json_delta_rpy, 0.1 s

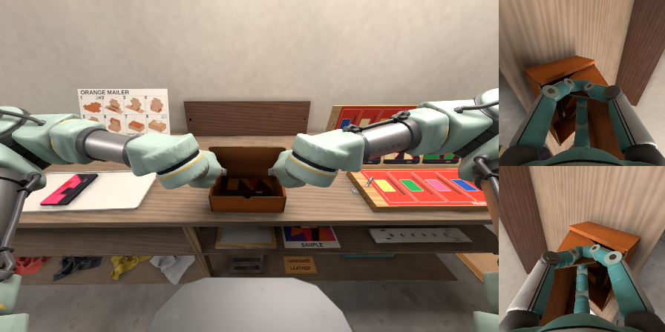R 496 -103 132, 71 0 -71, -62 47 -62, 0, tips 0 -4 146, 5 4 145, -8 6 145. L 496 114 132, 71 0 -70, 62 48 62, 0, tips 0 4 146, 5 -4 146, -8 -5 146. Base. Head 0 37. Camera 112 0 452, 79 0 -61, 0 -100 0

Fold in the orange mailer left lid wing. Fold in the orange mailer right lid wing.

{"right": {"position": {"x": 0.3, "y": 0.2, "z": -0.4}, "grip": 0.32}, "left": {"grip": 0.34}}
